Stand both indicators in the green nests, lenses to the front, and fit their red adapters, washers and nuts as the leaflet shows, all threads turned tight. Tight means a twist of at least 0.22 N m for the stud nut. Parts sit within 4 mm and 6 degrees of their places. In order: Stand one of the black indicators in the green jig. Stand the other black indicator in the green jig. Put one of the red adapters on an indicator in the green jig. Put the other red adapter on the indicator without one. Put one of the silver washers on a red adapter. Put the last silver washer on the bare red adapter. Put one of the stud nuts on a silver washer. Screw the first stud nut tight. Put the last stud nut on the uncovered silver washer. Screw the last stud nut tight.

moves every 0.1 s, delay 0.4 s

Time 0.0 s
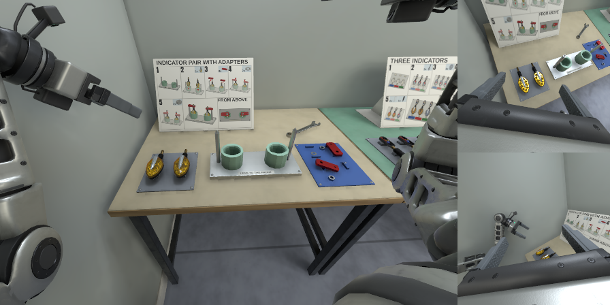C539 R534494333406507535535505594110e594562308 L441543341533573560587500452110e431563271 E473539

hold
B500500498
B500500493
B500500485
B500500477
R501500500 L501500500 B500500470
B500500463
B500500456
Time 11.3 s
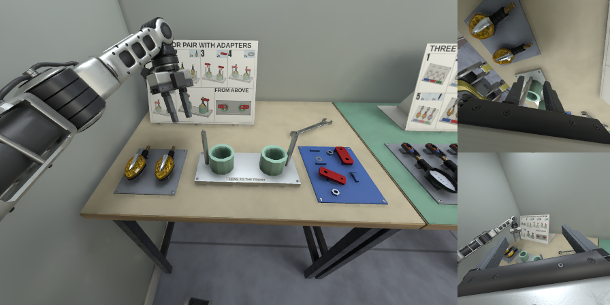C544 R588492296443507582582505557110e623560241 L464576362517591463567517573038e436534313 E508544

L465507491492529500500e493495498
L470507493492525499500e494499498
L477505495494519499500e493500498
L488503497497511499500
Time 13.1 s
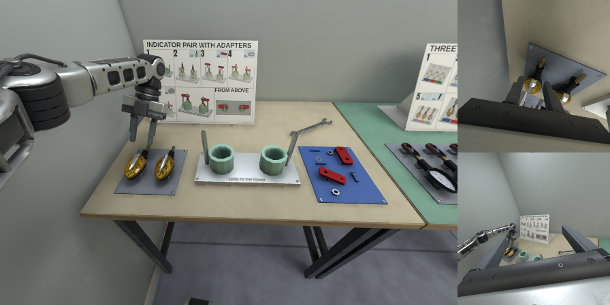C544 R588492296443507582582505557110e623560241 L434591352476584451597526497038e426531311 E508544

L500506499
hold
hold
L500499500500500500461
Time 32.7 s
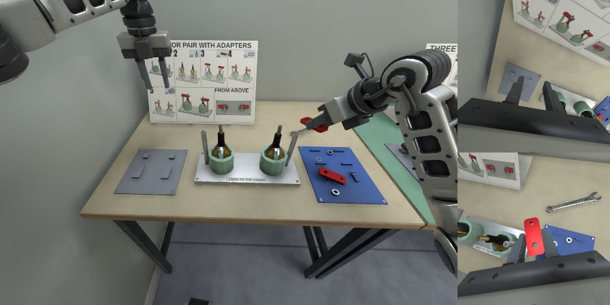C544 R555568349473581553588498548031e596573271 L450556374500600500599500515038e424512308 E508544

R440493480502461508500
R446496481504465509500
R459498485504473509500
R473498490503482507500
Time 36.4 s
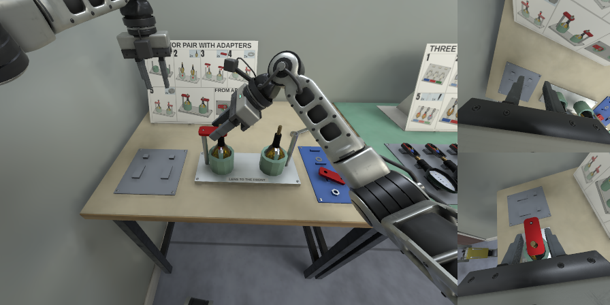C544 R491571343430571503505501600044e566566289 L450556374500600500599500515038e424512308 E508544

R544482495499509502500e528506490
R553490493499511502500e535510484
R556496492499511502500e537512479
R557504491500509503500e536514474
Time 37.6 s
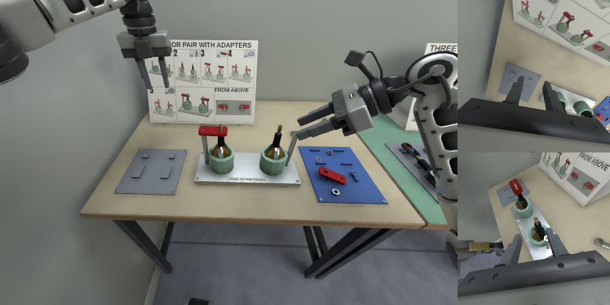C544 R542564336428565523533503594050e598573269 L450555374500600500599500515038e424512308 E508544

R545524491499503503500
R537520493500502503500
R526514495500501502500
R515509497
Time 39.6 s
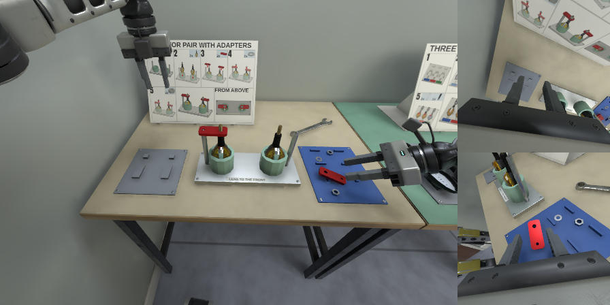C544 R580594329424558529540507591050e608581245 L450555374500600500599500515038e424512308 E508544

R500502500
hold
R500500500500500500460
R500500500500500500460
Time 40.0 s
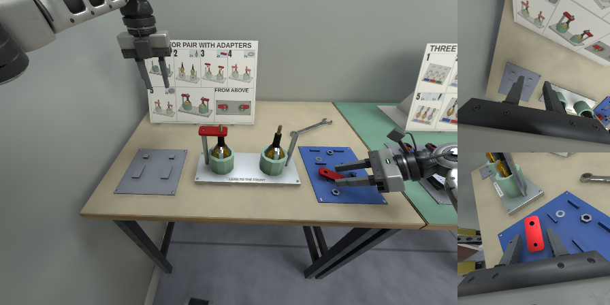C544 R577601330424558529540507591050e606583245 L450555374500600500599500515038e424512308 E508544

R500500500500500500469
hold
hold
hold
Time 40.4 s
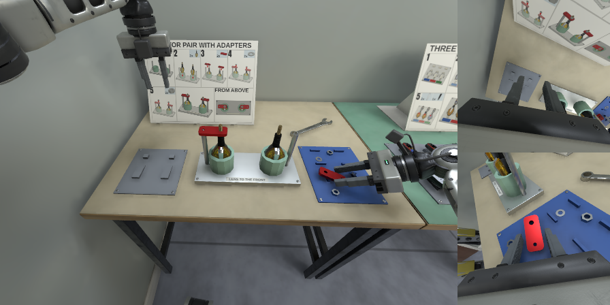C544 R577601330424558529540507591031e606583245 L450555374500600500599500515038e424512308 E508544

R499489500
R497476500
R490466501500499499500
R480460503500497498500
R472455504500495498500e497491523
R468453504501494498500e494489529
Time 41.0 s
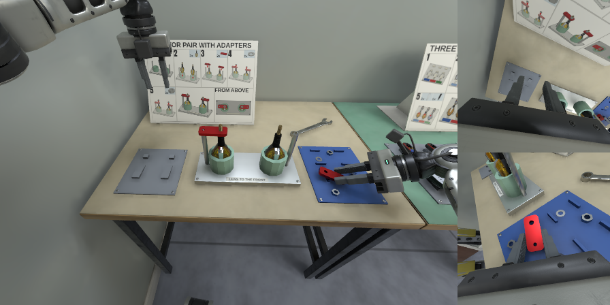C544 R577600330424558529540507591031e606582245 L450555374500600500599500515038e424512308 E508544

R465453504501492496500e493485534
R464455505501490495500
R464461505501486494500e491472540
R465467504501482493500e494463537
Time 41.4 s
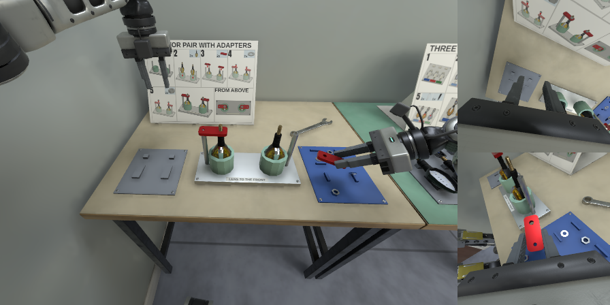C544 R569583331425561526536506593031e607578251 L450555374500600500599500515038e424512308 E508544

R473477503502484494500e496466528
R483486502501489496500e497476517
R492493501500494499500e498488509
Re500496503
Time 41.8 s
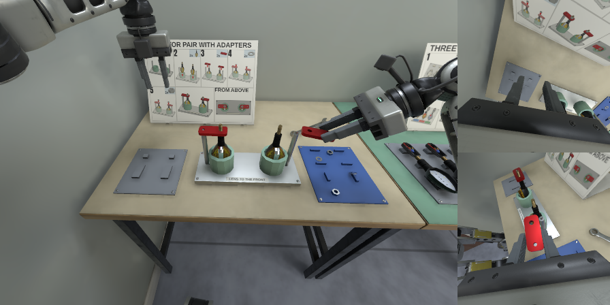C544 R555565333426565517525503597031e603569267 L450555374500600500599500515038e424512308 E508544

hold
R500500500
hold
hold
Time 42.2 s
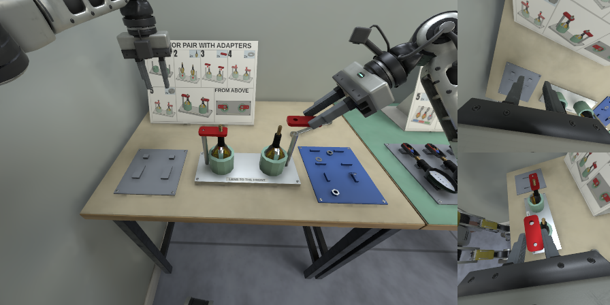C544 R545557334430571502504500600031e602558276 L450556374500600500599500515038e424512308 E508544

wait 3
R494505510500499500500
R489510519
R489513519500499499500
R492514514501499499500
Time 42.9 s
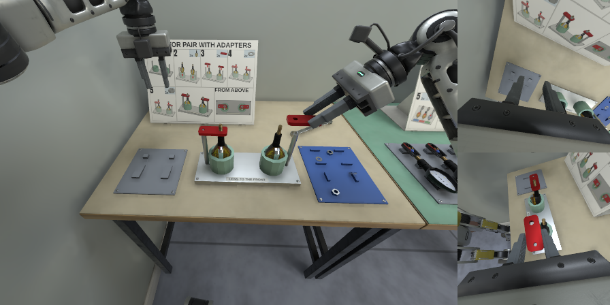C544 R545556334429571502503500600031e602558276 L450555374500600500599500515038e424512308 E508544

R496514507
R499515502
R500514500
R501516499
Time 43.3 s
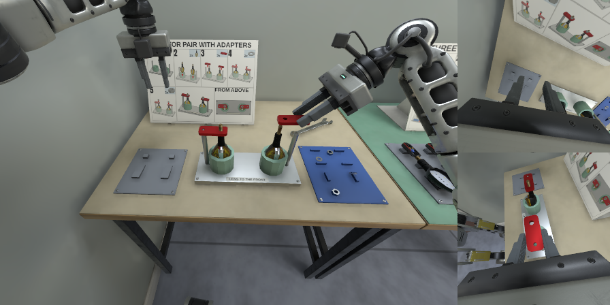C544 R541561341430571500501501600031e598557280 L450555374500600500599500515038e424512308 E508544

R500518500
R500514500
R500506500500500500500
hold
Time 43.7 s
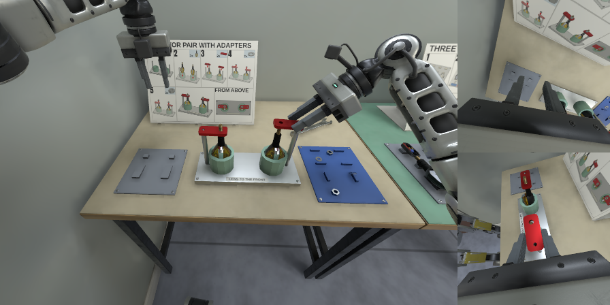C544 R540565342429570501501499600031e597559280 L450555374500600500599500515038e424512309 E508544

hold
R500502501500500497500
R500503501500500495500
R500503501500500494500
R500503501499500494500
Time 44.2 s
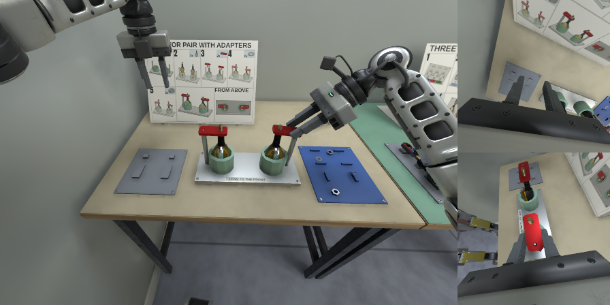C544 R540570342430571501501500600031e597561279 L450555374500600500599500515038e424512308 E508544

R500503501499500494500
R500502501500501494500
hold
R500501501500500499500
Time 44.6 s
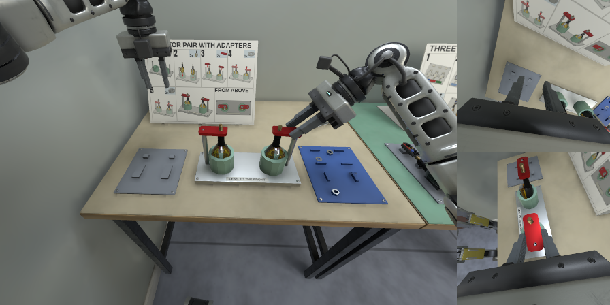C544 R540570342434575500501500600031e597560280 L450555374500600500599500515038e424512308 E508544

hold
hold
R500501501500500499513
hold
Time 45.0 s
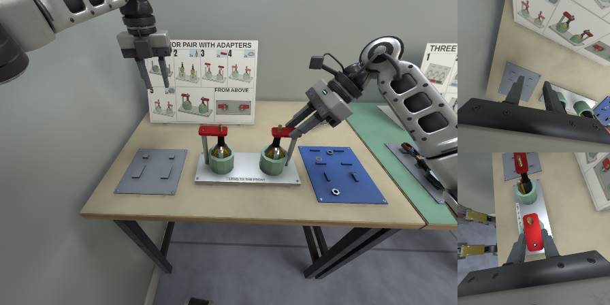C544 R540571342440580500501501600031e596558281 L450555374500600500599500515038e424512308 E508544

hold
hold
R501494499
R504483499
R511479501497505498500
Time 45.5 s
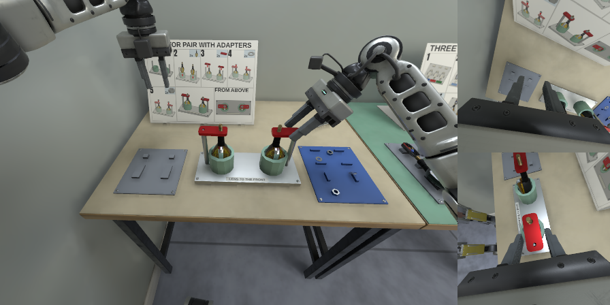C544 R540571342441581500501501600044e596558281 L450555374500600500599500515038e424512308 E508544

R518482504492513494500e508477503
R525493507487523490484e511474501
R533507509482534485500e510476500
R537523510480541481500e506484500
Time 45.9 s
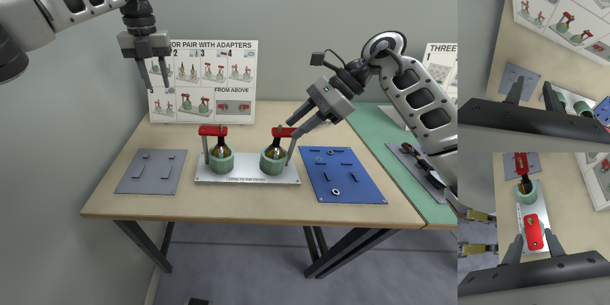C544 R541568342441581500501501600044e596556282 L450555374500600500599500515038e424512308 E508544

R538534510482545479500e501494501
R536540509485546479500
R534542508489546479500
R528538507494539481500
